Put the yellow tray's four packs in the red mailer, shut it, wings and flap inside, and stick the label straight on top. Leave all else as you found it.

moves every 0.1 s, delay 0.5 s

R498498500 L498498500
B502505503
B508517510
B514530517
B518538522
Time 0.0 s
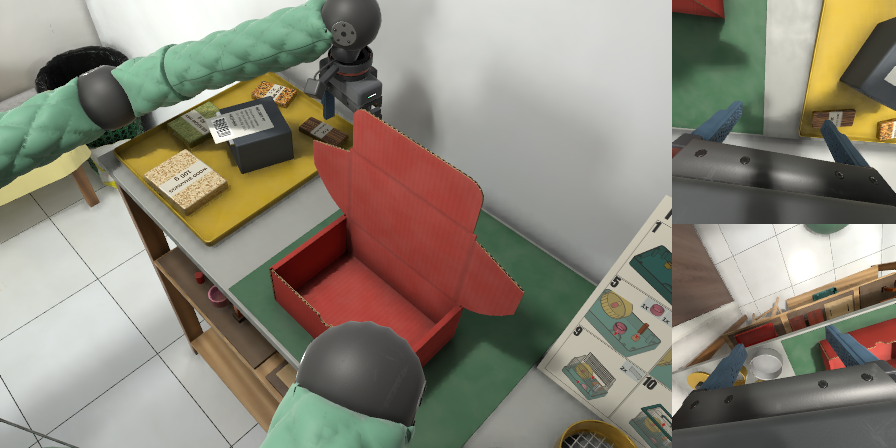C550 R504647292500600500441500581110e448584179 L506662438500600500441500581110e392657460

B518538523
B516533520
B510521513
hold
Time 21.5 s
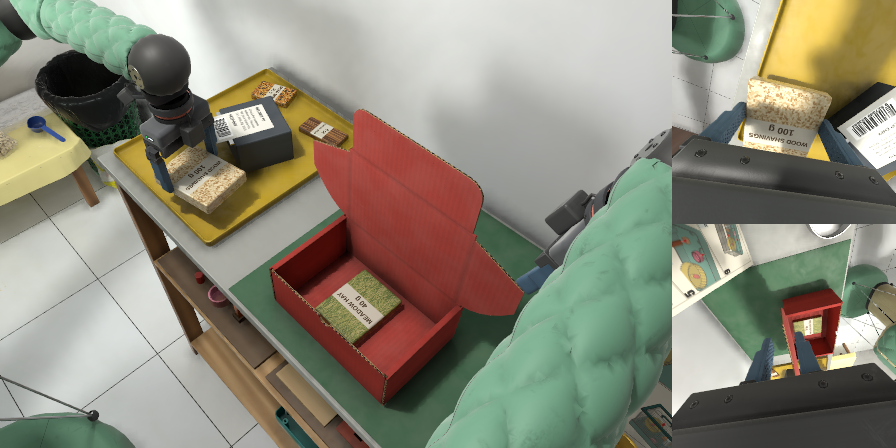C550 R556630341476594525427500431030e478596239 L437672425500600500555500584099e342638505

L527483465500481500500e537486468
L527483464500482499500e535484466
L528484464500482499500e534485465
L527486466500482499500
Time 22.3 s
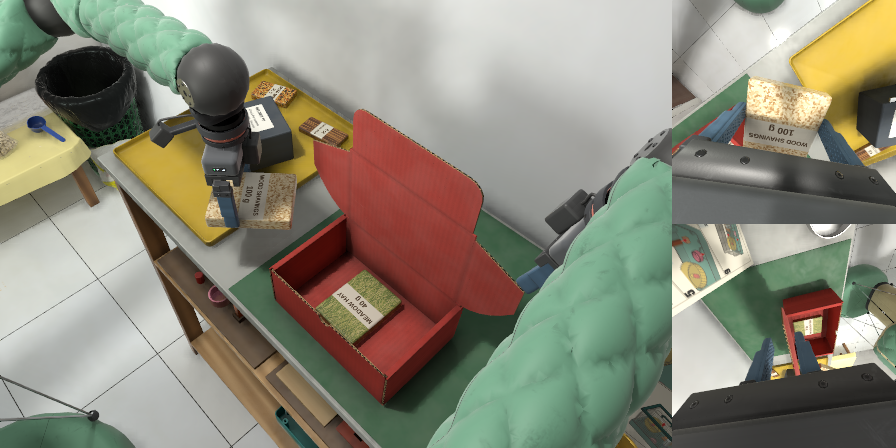C550 R556629341477594525427500431030e478596239 L464658395500600500501500600099e374622482

L536496472500482499500
L537499474500482499500
L536506476500482499500
L532512480500483499500
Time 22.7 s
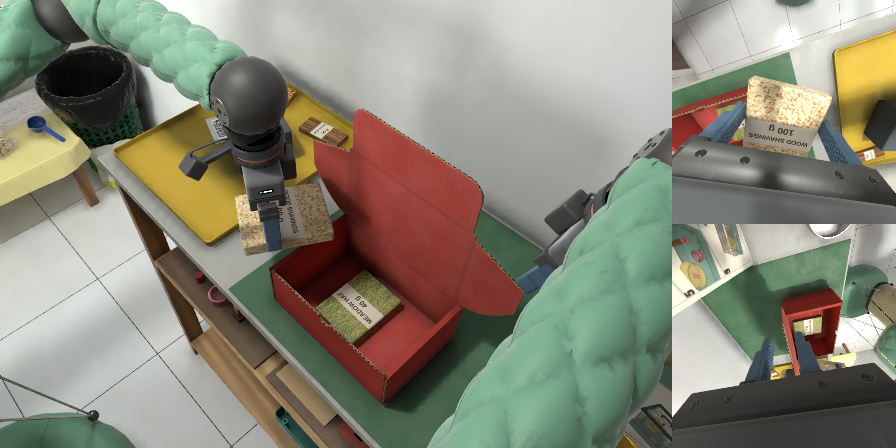C550 R556629341477594525427500431030e478595239 L477653380500600501473499596099e387616467

L521514488500488499500
L509513495500492499500e510508485
L501507500500496499500
hold
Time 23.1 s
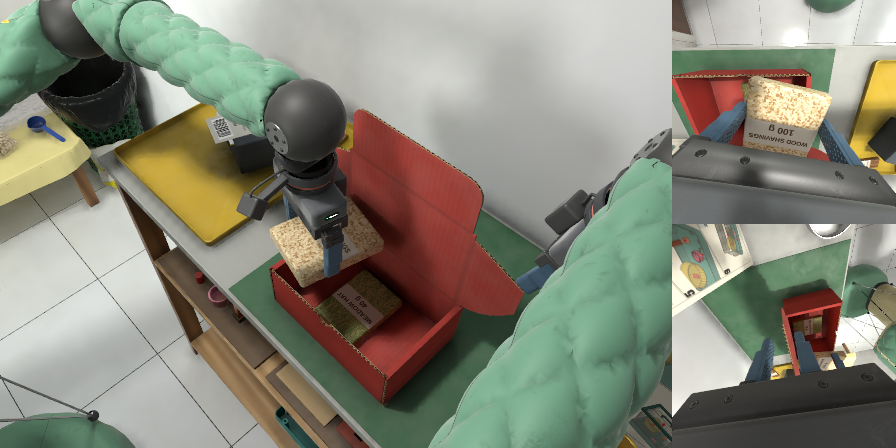C550 R556629341477594525427500431030e478595239 L496652366499600501444499583099e401613445

L498499500
L499499500
hold
hold
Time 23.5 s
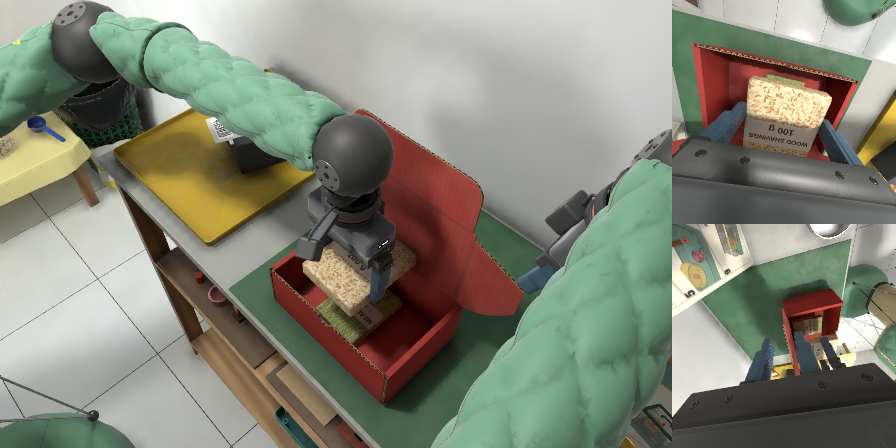C550 R556630341476594525427500431030e478595239 L504658362499600501432499573099e404615439

L497508499499500499500
L497518499
L498527500
L499531500
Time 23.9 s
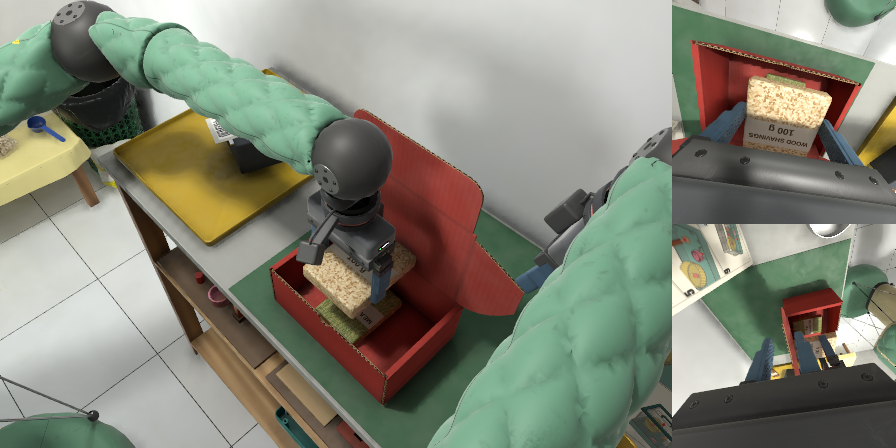C550 R556629341477594525427500431030e478595239 L505659362500600501431499572099e404615439

L498530500e507521498
L498526500e506518497
L498517500e505515497
L498511500e505513496
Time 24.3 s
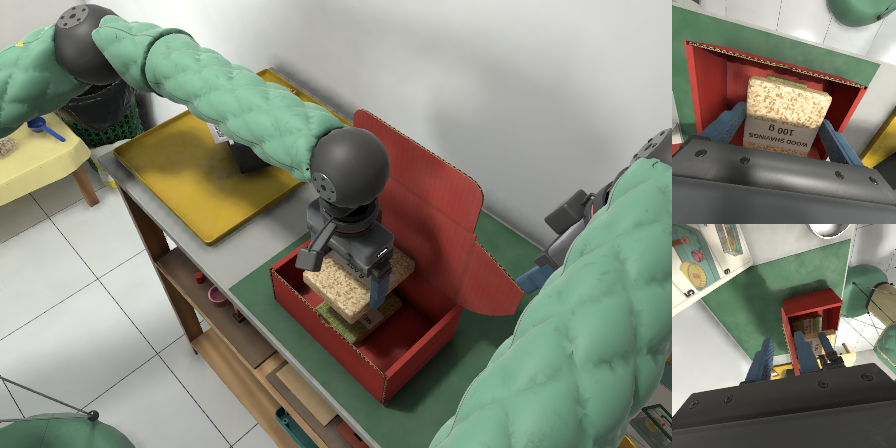C550 R556629341477594525427500431030e478595239 L504663361501600500431500572099e405618440

L499505500e505508494
L499500500
hold
hold
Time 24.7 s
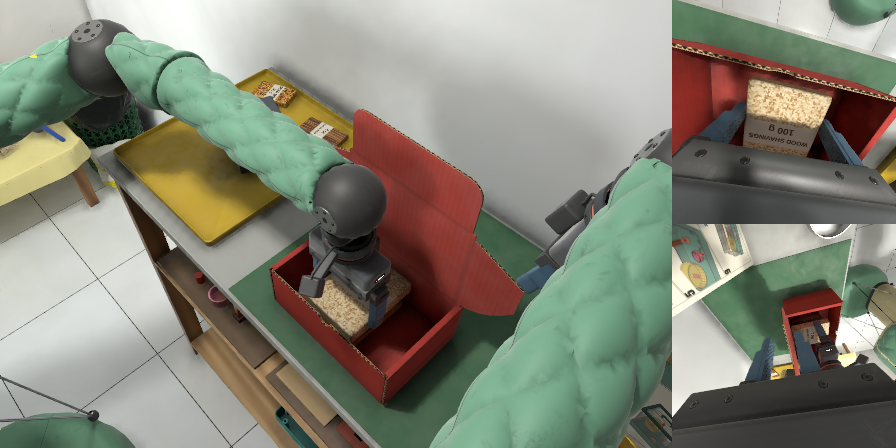C550 R556629341476594525427500431030e478596239 L504677361500600500431500572099e406625442

L498498500500500500511
hold
hold
hold
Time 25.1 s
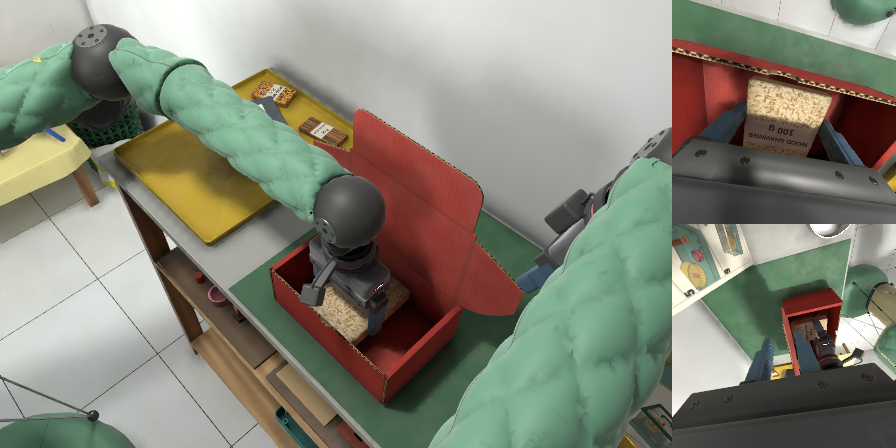C550 R556629341477594525427500431030e478595239 L504681361500600500431500572099e406626442

L499494501
L498487501
L494477505
L489466513
L483461522500499500500e488483513
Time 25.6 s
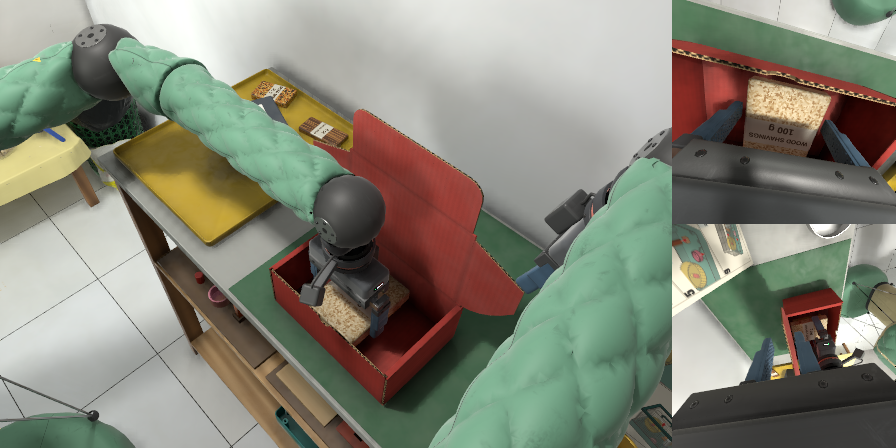C550 R556629341477594525427500431030e478595239 L504681361500600500431500572110e406626442

L476463530500498501500
L472469536500497501500
L470474540500497500500
L471481542500496500500e476496532
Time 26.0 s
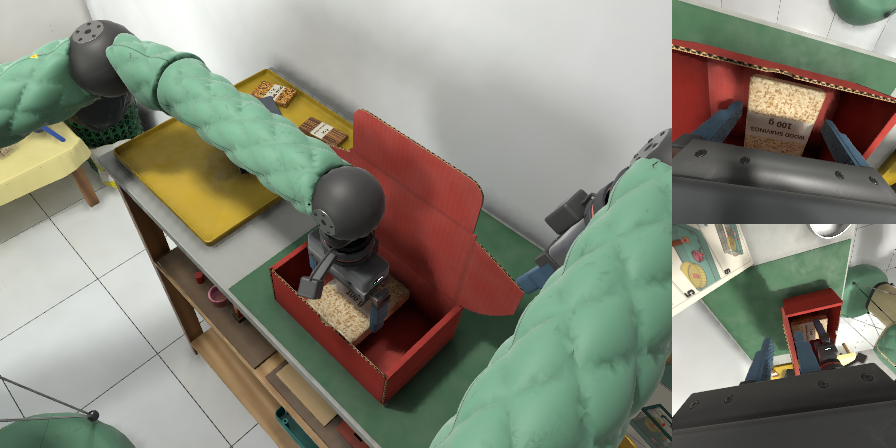C550 R556629341476594525427500431030e478595239 L504676362500600500431500572110e405624443

L471485543500496501500e474497532
L470487545500496501500e472499532
L472490546500496500500e471502532
L476494548500496500500e474506529
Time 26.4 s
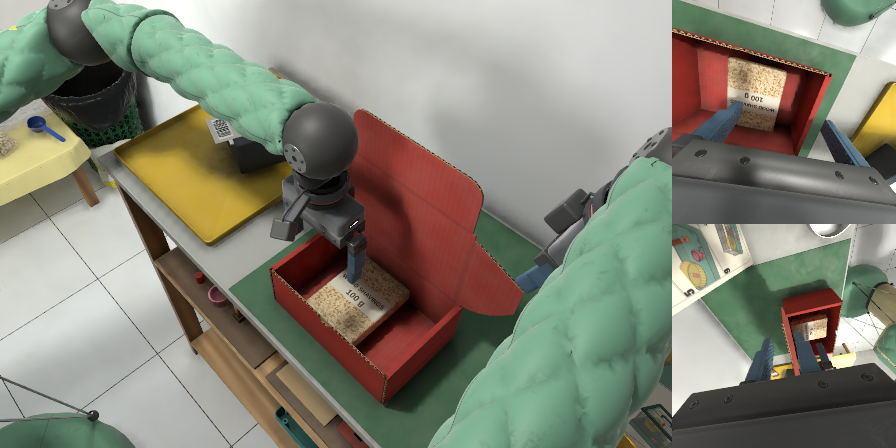C550 R556629341477594525427500431030e478595239 L493659377500600500429500570110e392615459

L479498550500496501500e475508527
L483502551500496501500e477510524
L487505553500496500500e477512523
L490507552500497500500e480513520
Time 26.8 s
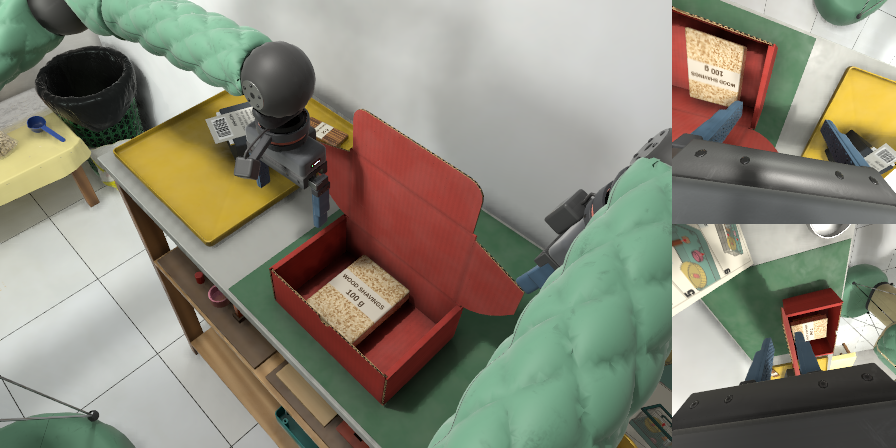C550 R556629341476594525427500431030e478596239 L481654394500600500425500566110e381613471

L492508553500496500500e481513518
L493509552500496500500e483514516
L494510553500496500500e483514515
L494510552501496500500
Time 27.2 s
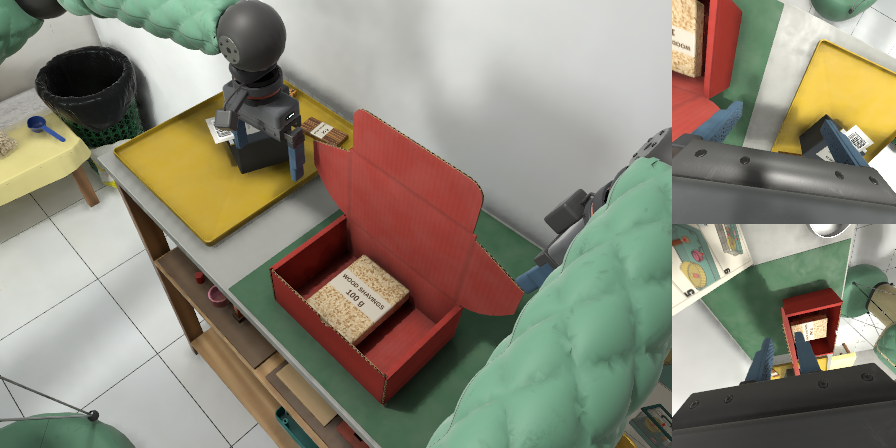C550 R556629341477594525427500431030e478596239 L472654418500600500421500561110e364615487

L495510552501497500500
L495511553500497500500
L496511554500496500500e489513509
L496511553500496500500e491510507
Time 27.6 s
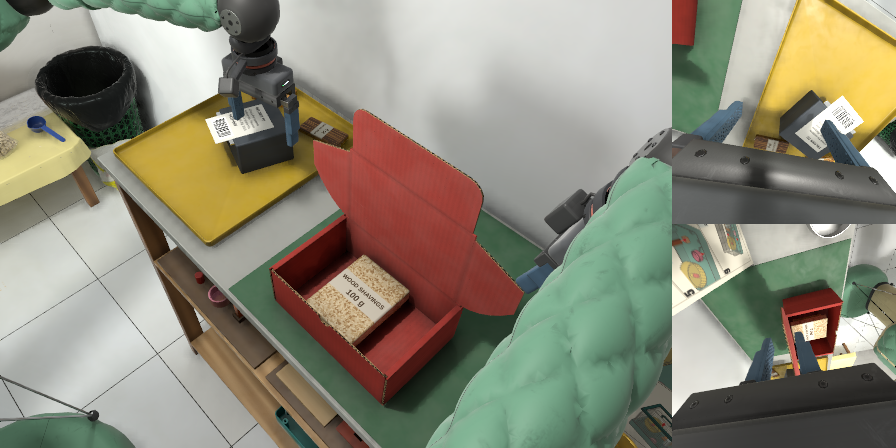C550 R556629341477594525427500431030e478596239 L469658439500600499418500557110e356619494

L496511551501496500500e493512506
L496513550501496500500e495514505
L496515550500496500500e497513504
L496515543500497500500
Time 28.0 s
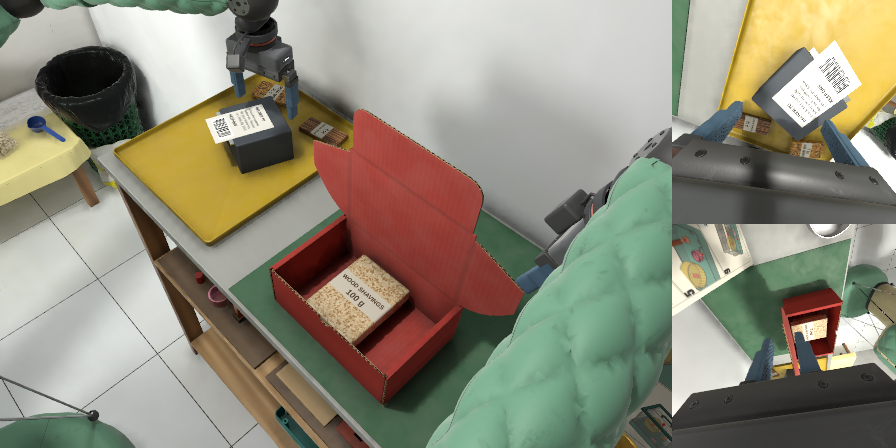C550 R556629341477594525427500431030e478596239 L467663462500600499415500553110e347624500

L497512528501498499500
L498508516
L499502506500499500500
hold
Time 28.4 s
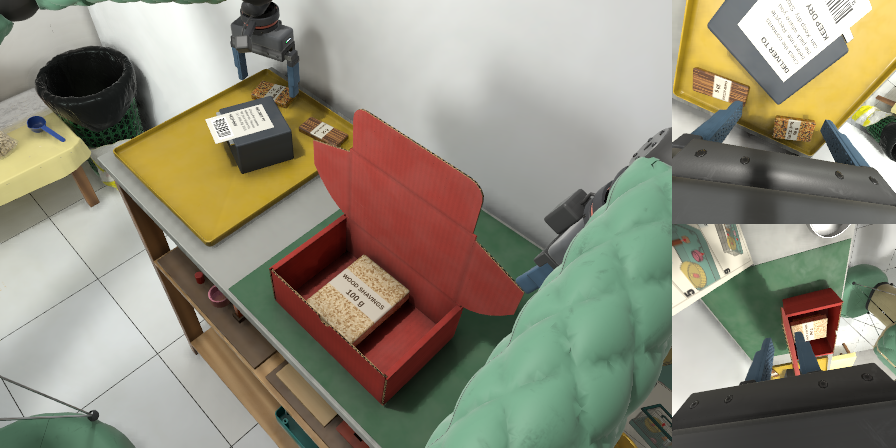C550 R556629341477594525427500431030e478596239 L466669485500600500412500547110e341628504

hold
L498499500
hold
L498500500
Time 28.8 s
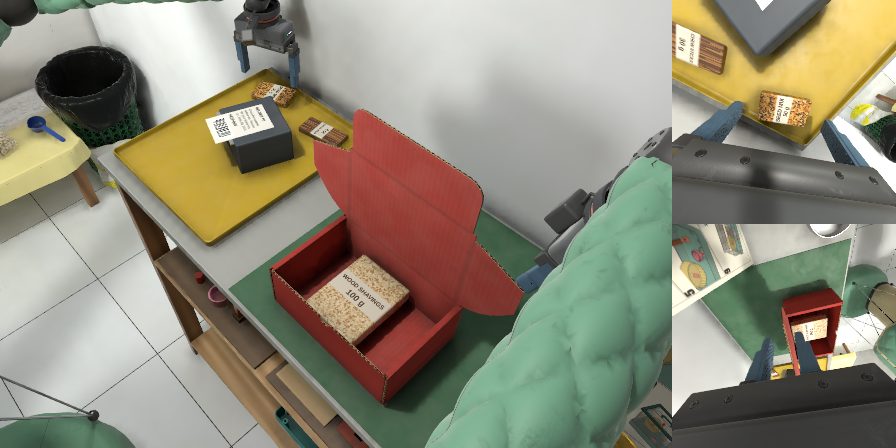C550 R556629341477594525427500431030e478596239 L465675499500600500410500544110e338631506

L499505500500499500500
L499511500501498499500
L499517500501497499500
L498520501500497500500
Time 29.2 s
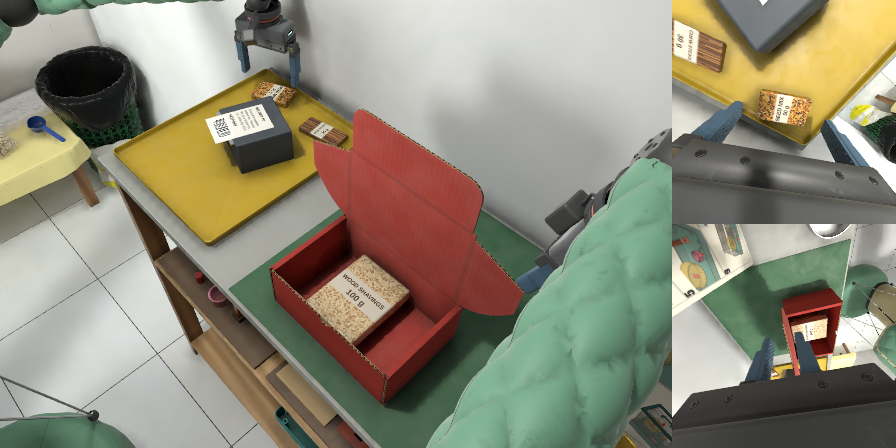C550 R556629341476594525427500431030e478596239 L465675499500600499410500544110e338631506

L499518500500498500500e508510498
L499515500
L498510499
L498508500
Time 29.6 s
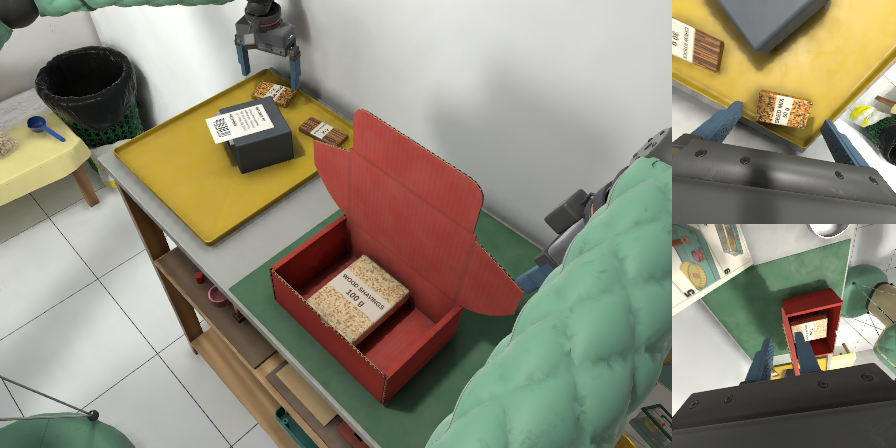C550 R556629341477594525427500431030e478596239 L465678499500600500409500542110e338633506

L499504500
hold
hold
hold
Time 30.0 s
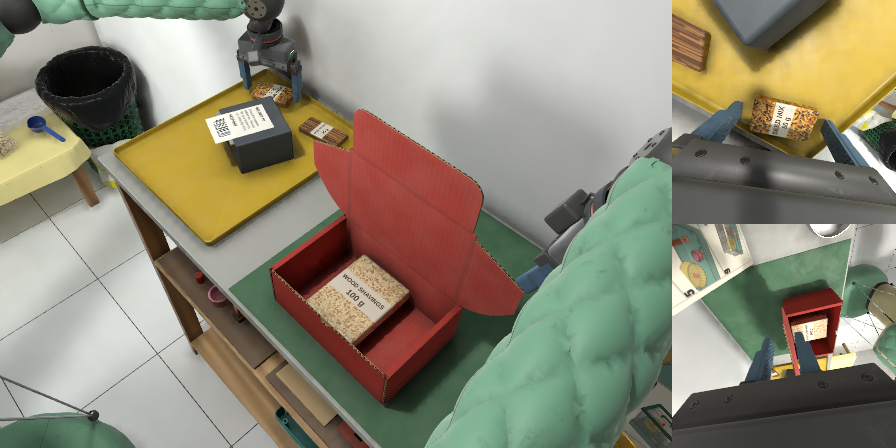C550 R556629341476594525427500431030e478596239 L465686499500600500408500539110e338636507

L499498500500500500460
L498499500500500500460
L498499500500500500460
L499498500500500499460
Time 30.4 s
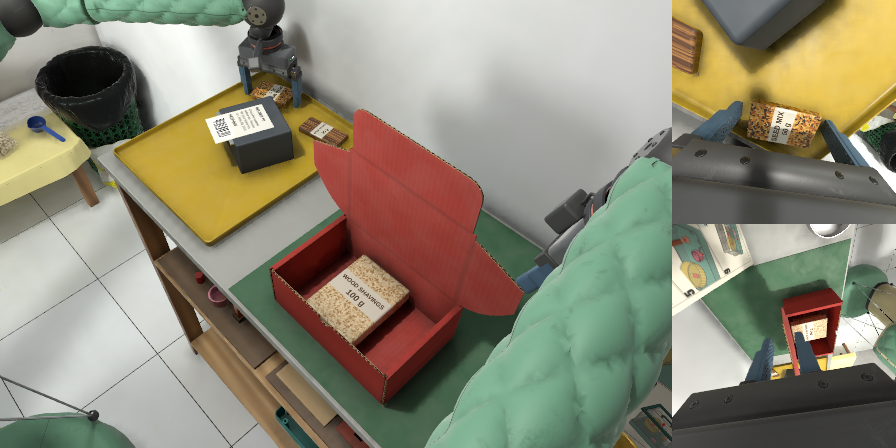C550 R556629341477594525427500431030e478596239 L465689499500600500408500539110e338638507

L499498500500500499460
L498499500500500500490
L499496500500500500490
L499491500500500500490
L499482498
L500471494e511489494
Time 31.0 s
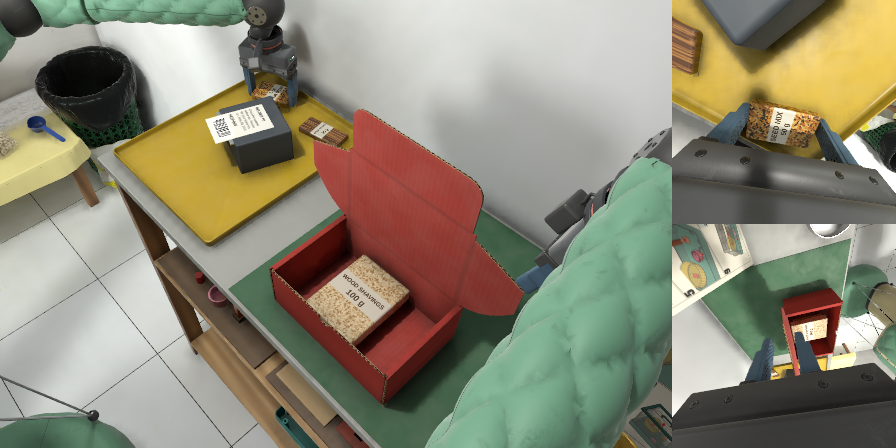C550 R556629341477594525427500431030e478596239 L465689499501600500408500539089e337638507

L501463486500501500500e513483492
L503459475500503500500
L505464466500504500500
L507472459500504500500
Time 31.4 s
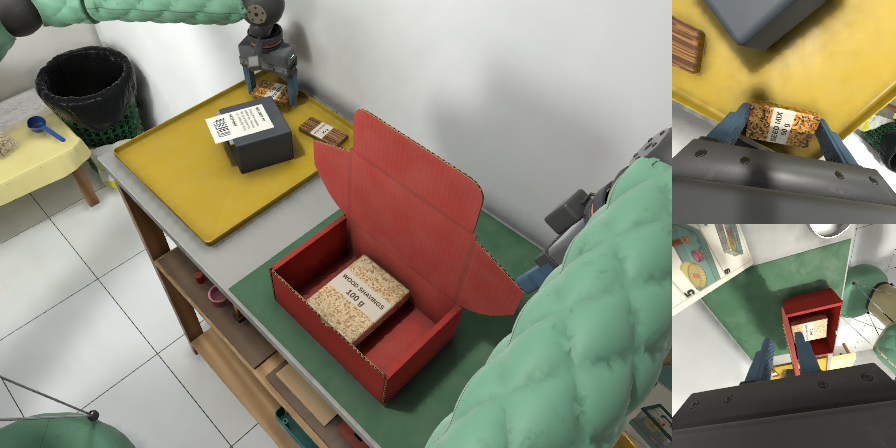C550 R556629341476594525427500431030e478596239 L465687499500600500408500539089e338637507

L508479453500504500500e522492487
L507486451499504500500e522494487
L506490449499504500500e525496486
L505493451500504500500e525498486
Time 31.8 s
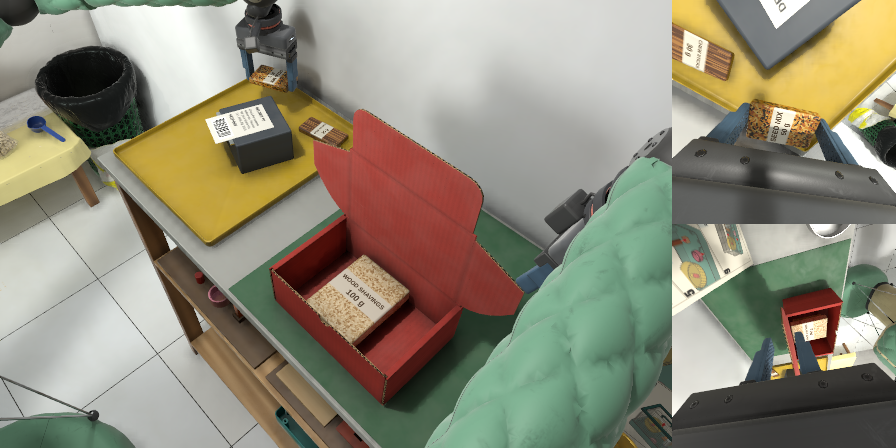C550 R556629341477594525427500431030e478596239 L466673493500600501409500541089e340629505

L505495450500504500500e526499485
L504497449500504500500e525500485
L502496449499504500500e524499485
L500495449499504500500
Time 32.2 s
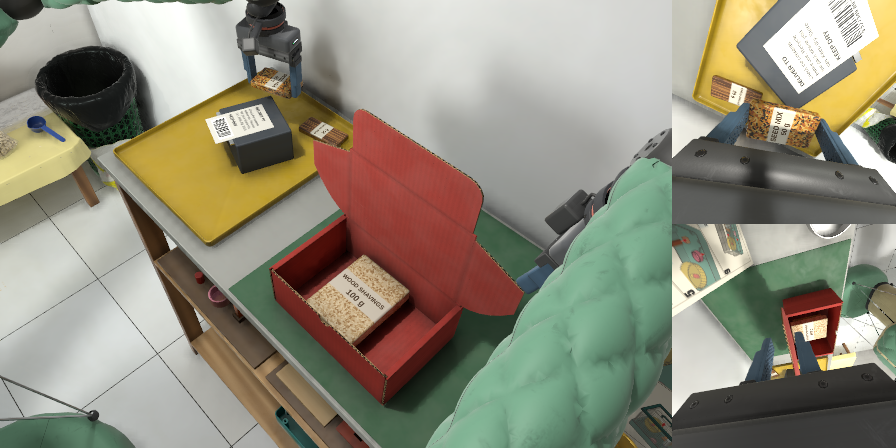C550 R556629341476594525427500431030e478596239 L471664470500600500412500547089e349624499

L497493450500503500500
L494490450500503500500
L493487449500504500500e520494483
L493485451499504500500e521492481
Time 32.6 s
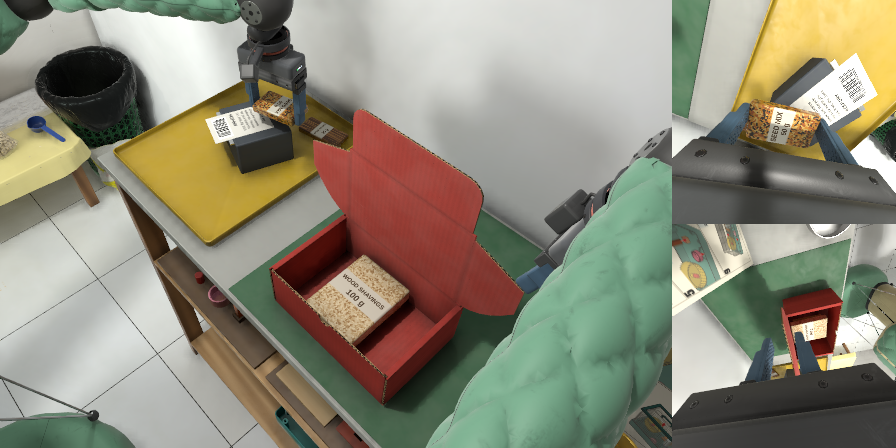C550 R556629341476594525427500431030e478596239 L473662448500600501415500553089e357621494

L498486451499504500500e524493478
L506489452500504500500e530496473
L515494453500504500500e535498468
L522498455500504499500e536502466
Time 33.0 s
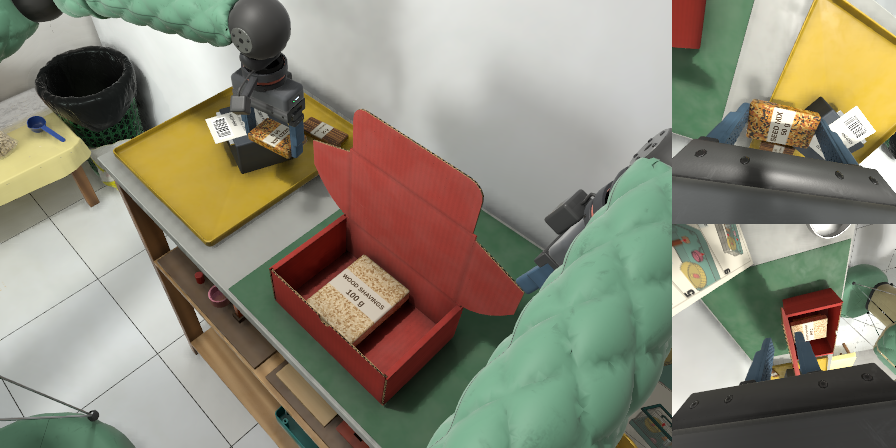C550 R556629341476594525427500431030e478596239 L473660428500600501418500557089e363619489

L526501456500504499500e537506464
L527503459500504500500e537506461
L529504461499504500500e535507460
L530506461499504499500e535510458
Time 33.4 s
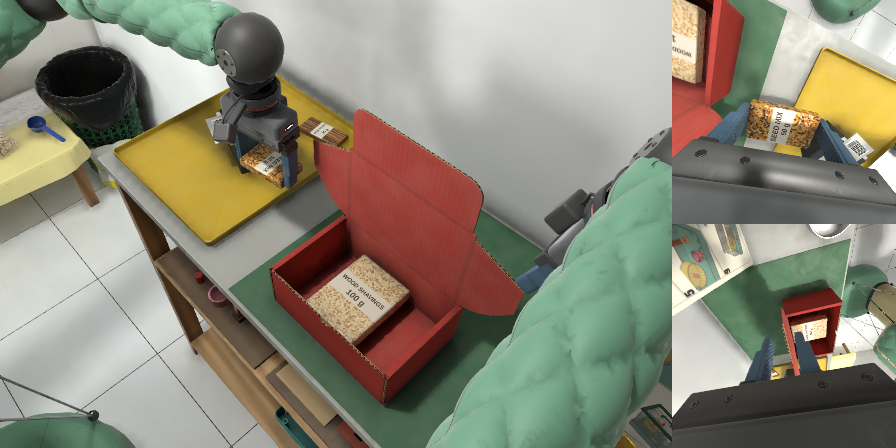C550 R556629341477594525427500431030e478596239 L474655404500600501422499562089e375614477

L530507462500504499500e533510456
L531507463500504499500e532510454
L528507468500503499500e528511457
L521506477500502499500e521511466
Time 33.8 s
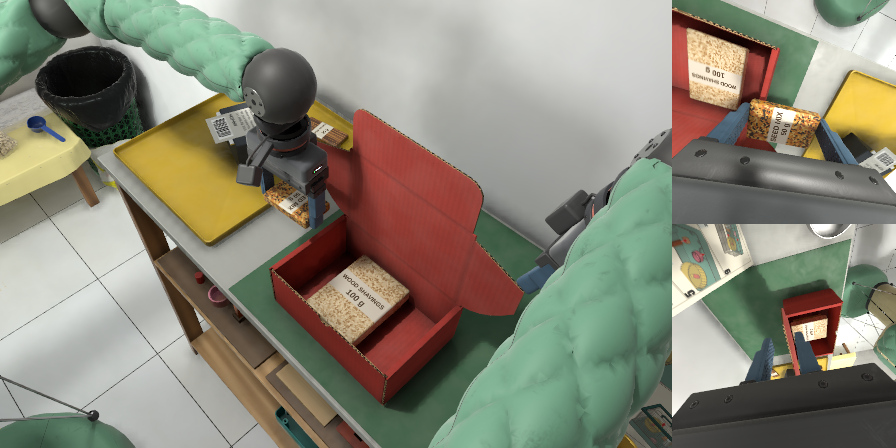C550 R556629341476594525427500431030e478596239 L485656387499600501425499566089e387614466

L512504487
L504501495500501499500
hold
hold
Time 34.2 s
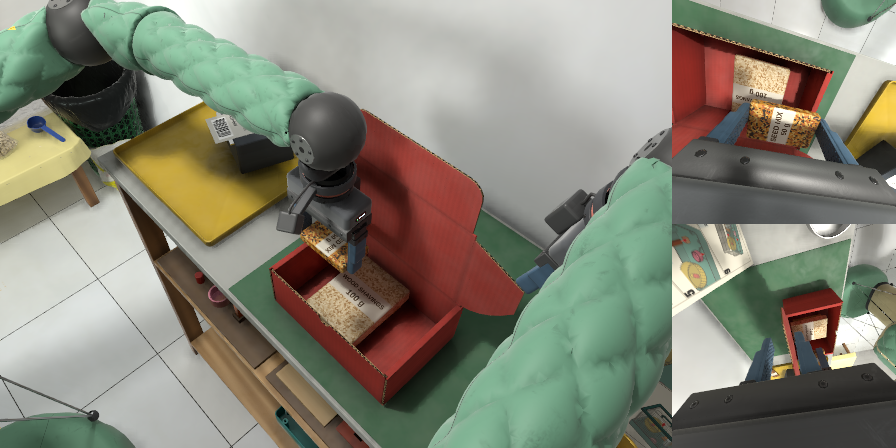C550 R556629341477594525427500431030e478595239 L501659368499600500430500571089e402616444

hold
L499505499
L499513499
L499520500
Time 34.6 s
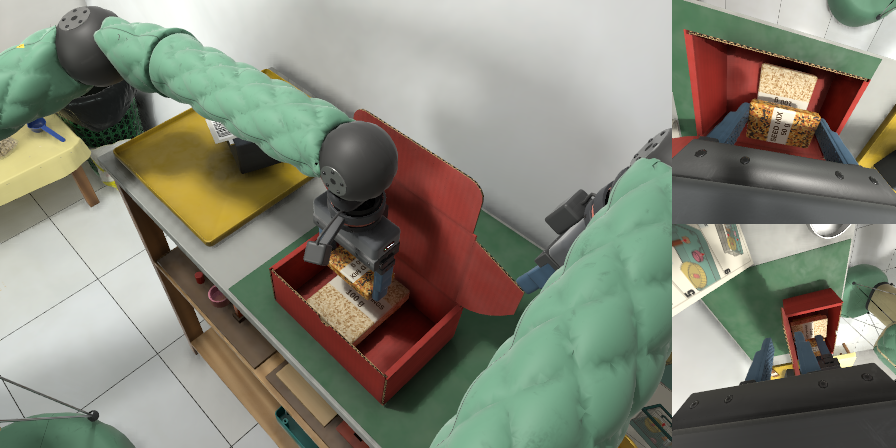C550 R556629341477594525427500431030e478595240 L506662363500600500431500572089e405618440

L498524500
L498522500e506516497
L498517500e506512495
L498511500
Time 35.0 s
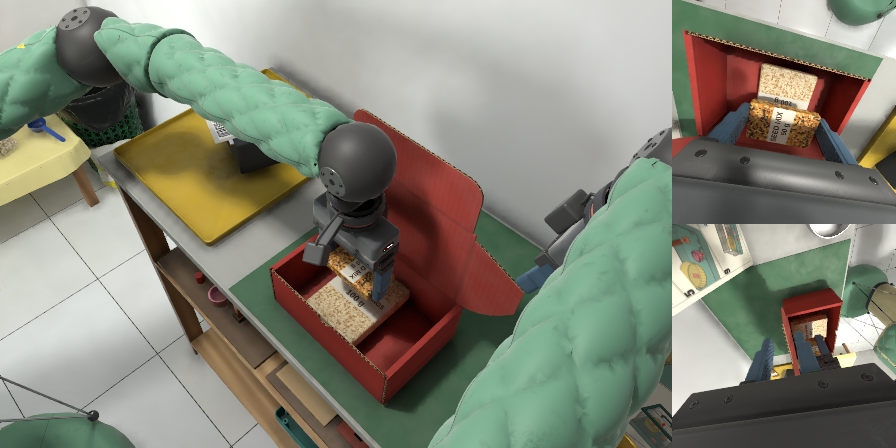C550 R556629341477594525427500431030e478596239 L506664363500600500431500573089e405619440

L498507500
L499503500
hold
hold
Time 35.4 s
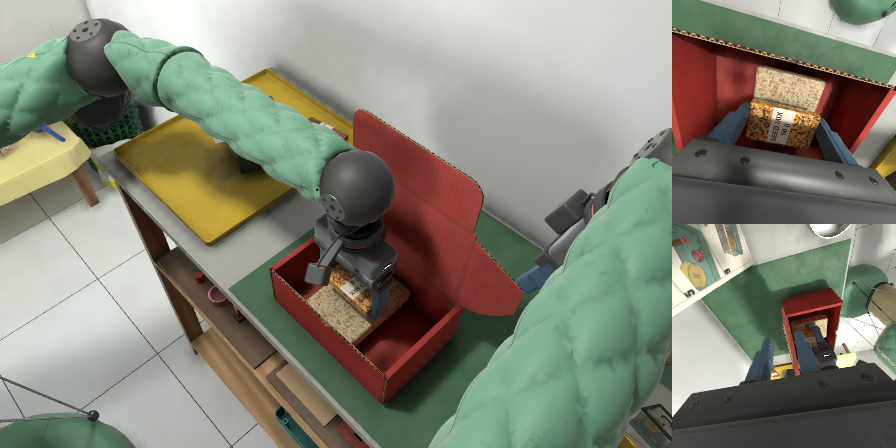C550 R556629341477594525427500431030e478595239 L506674363500600500431500572089e406624441

hold
L498498500500500500519
hold
hold
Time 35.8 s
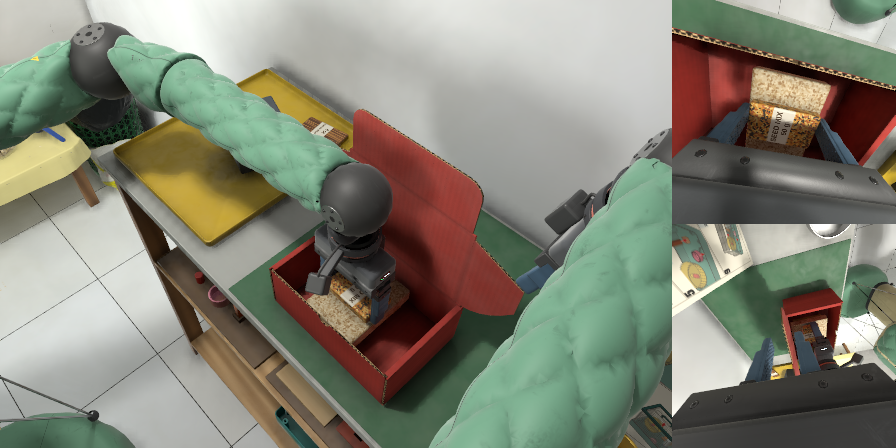C550 R556629341477594525427500431030e478596239 L506677363500600500431500572089e406625442

hold
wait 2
L498495501
L498488501
L494478505
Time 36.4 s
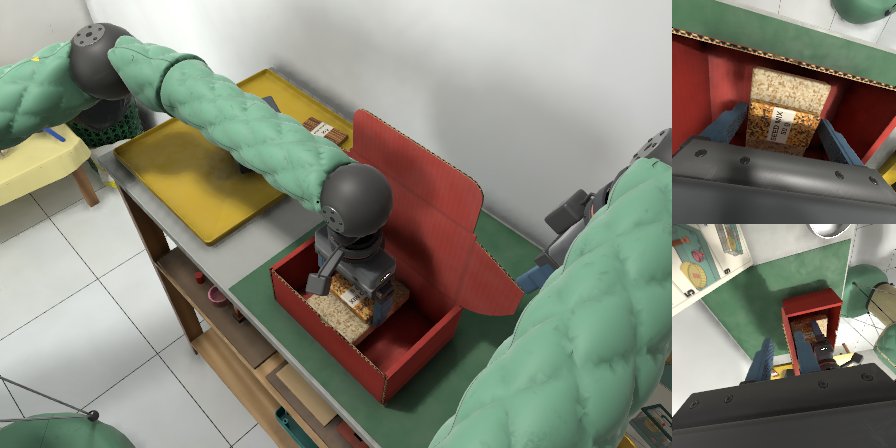C550 R556629341477594525427500431030e478596239 L506677363500600500431500572108e406625442

L487469512
L479466521500503500500e489486515
L474470528500508500500e484489523
L471475533500512500500e481496529
L469482536500515501500e479499531
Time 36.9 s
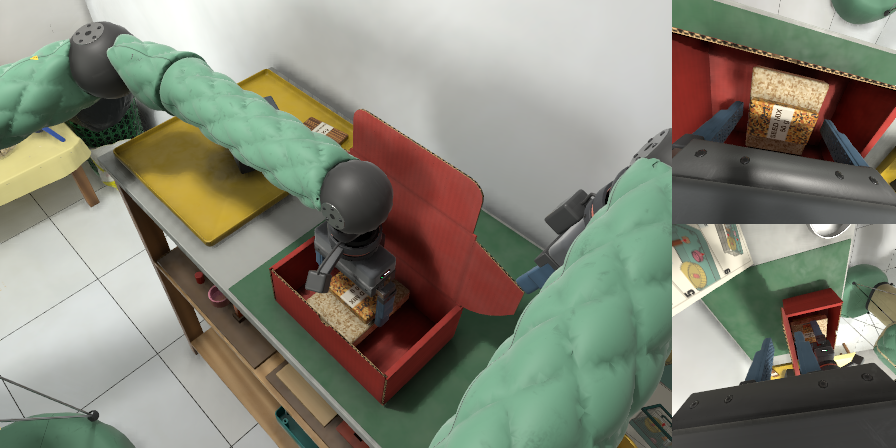C550 R556629341476594525427500431030e478596239 L506674363500600500431500573108e405623442

L470485539500517501500
L473488540500518500500
L477490542500518500500
L481492545500517501500
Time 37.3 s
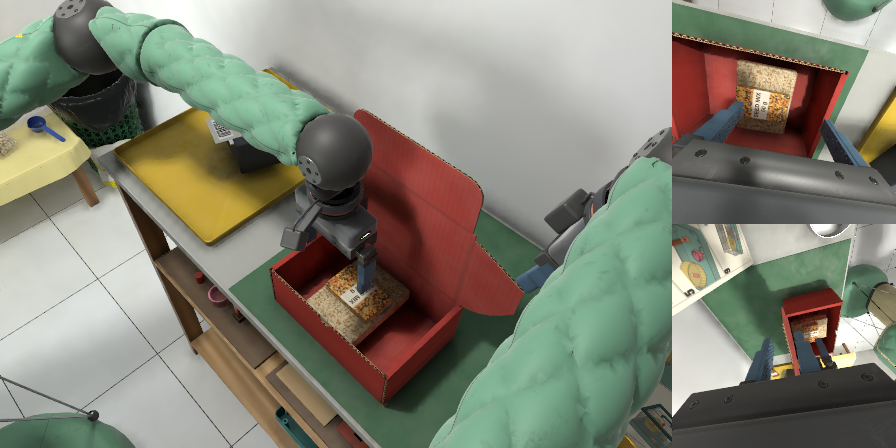C550 R556629341477594525427500431030e478595239 L498662371500600500435500576108e399618451

L487493546500517501500e482508522
L492496549501518501500e484508519
L497498549501518500500e487510516
L502500548500517500500e490512513
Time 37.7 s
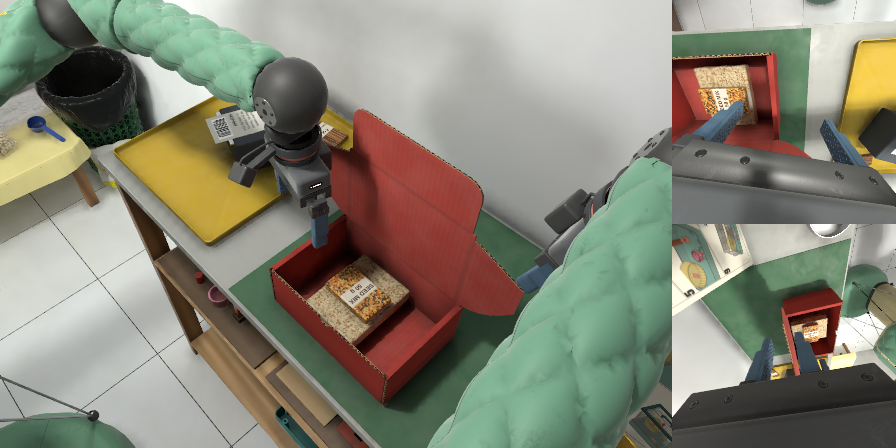C550 R556629341477594525427500431030e478596239 L486656388501600500456500590108e387617467

L505500549500517500500e493511510
L507501550500518500500
L508502547500517500500
L510504548501517500500
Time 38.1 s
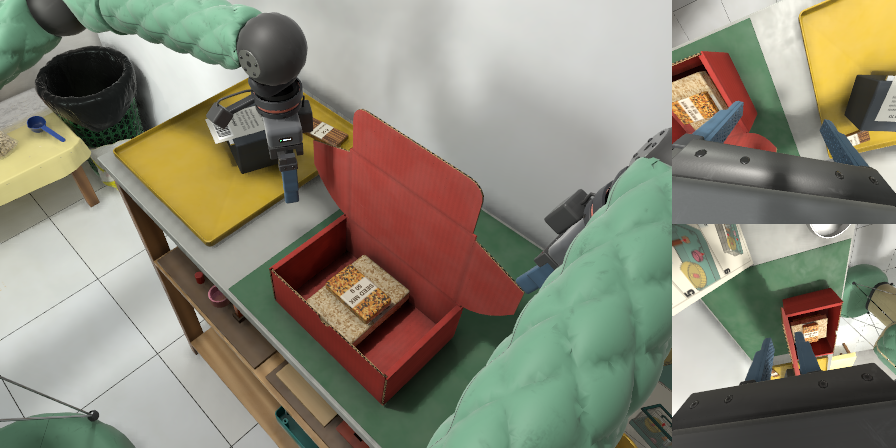C550 R556629341477594525427500431030e478596239 L480654411500600500486500599108e374620481

L510505546501517500500
L511507548501518500500e503509500
L510509544500517499500e503509500
L510512542500517499500
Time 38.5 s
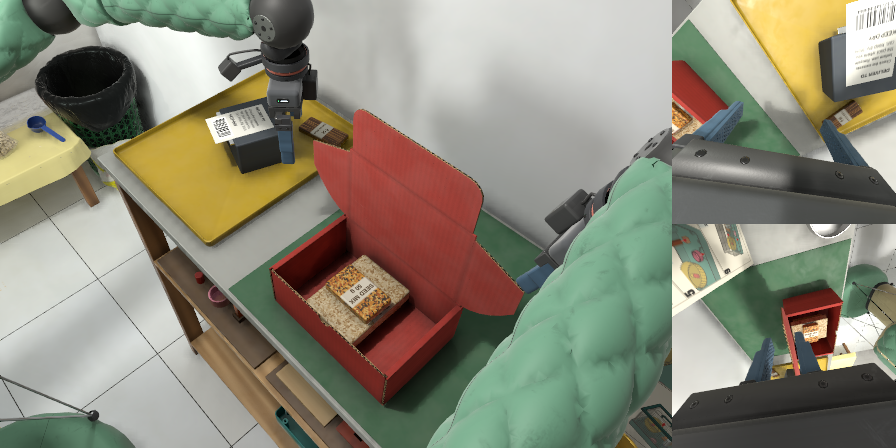C550 R556629341477594525427500431030e478596239 L482654430500600500509500600108e370623485

L507514532501514500500
L504514518501509500500
L501509508500505499500
L499502503500502499500
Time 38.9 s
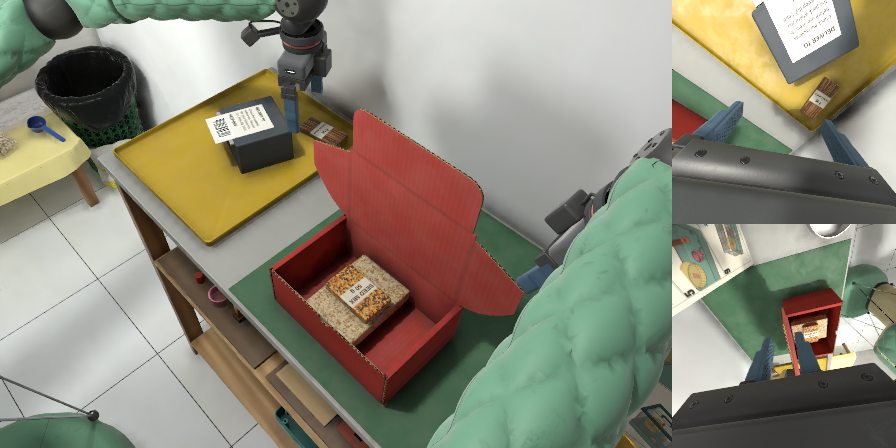C550 R556629341477594525427500431030e478596239 L487657451499600500535500594108e368627488

hold
L499499499
hold
hold
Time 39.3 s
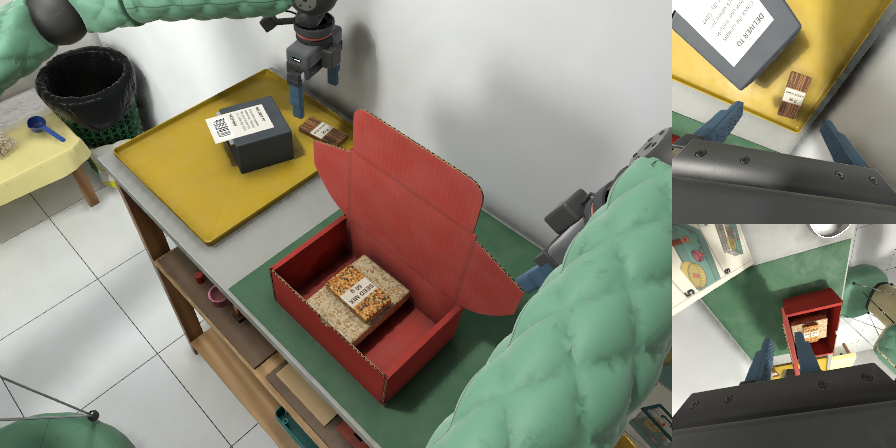C550 R556629341477594525427500431030e478596239 L491665466499600500555500584108e368632489

L498498500500500500460
L498498500500500500460
L498498500500500500460
L498498500500500500462
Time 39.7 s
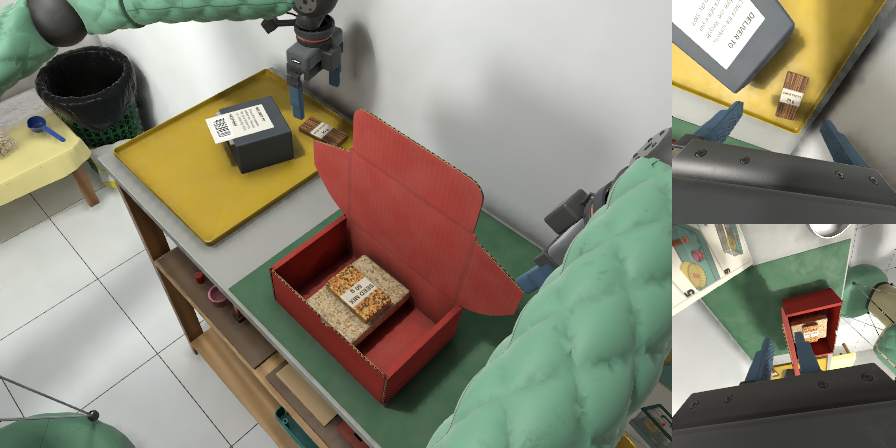C550 R556629341477594525427500431030e478596239 L491665466500600500556500583108e368632489

hold
hold
hold
hold
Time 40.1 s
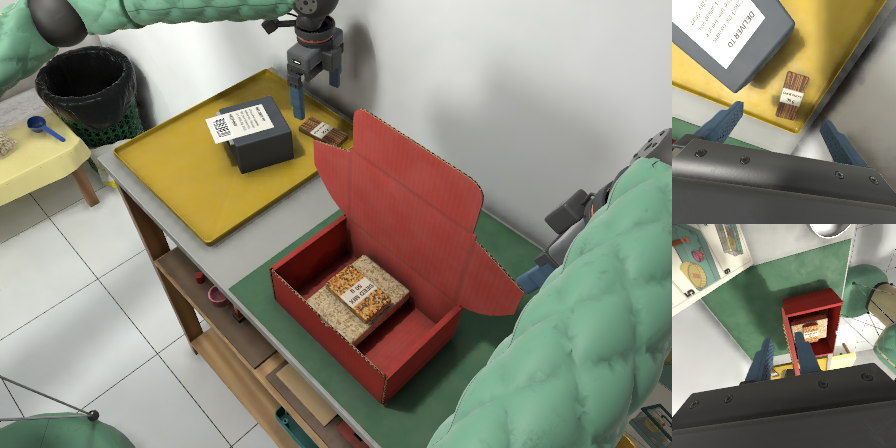C550 R556629341477594525427500431030e478596239 L491665466500600500555500583098e368632489

L499500500
L500506501
L500514503
L500521505500501500500
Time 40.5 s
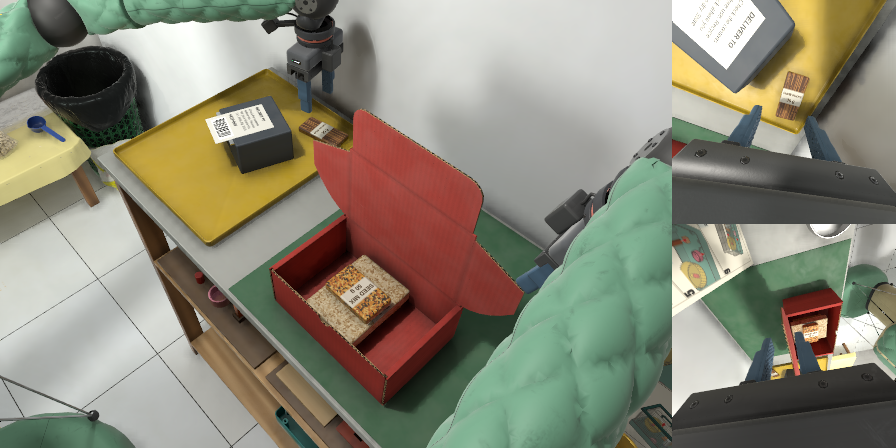C550 R556629341477594525427500431030e478596239 L491665466500600500556500583060e368632489

L501526506500502500500e505516498
L502529506e507516497
L502528505500502499500e508518497
L500522503e508515497
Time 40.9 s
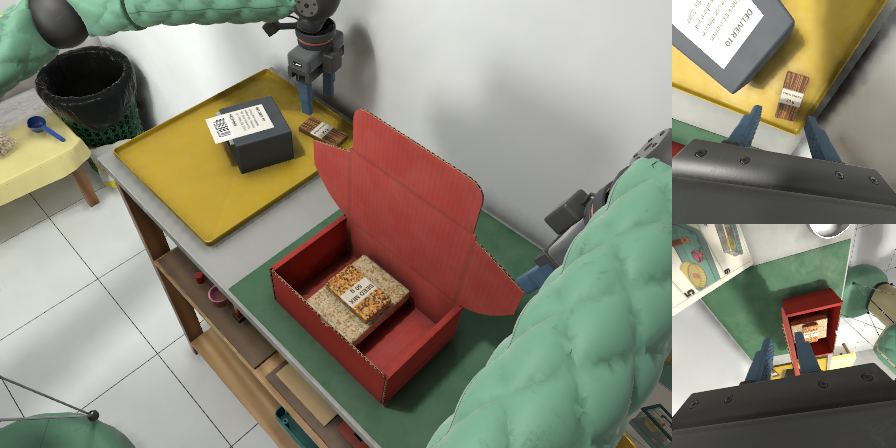C550 R556629341477594525427500431030e478596239 L491668467500600500556500583060e368634490

L499517502
L499513501500500500500
L499510500
L499505500
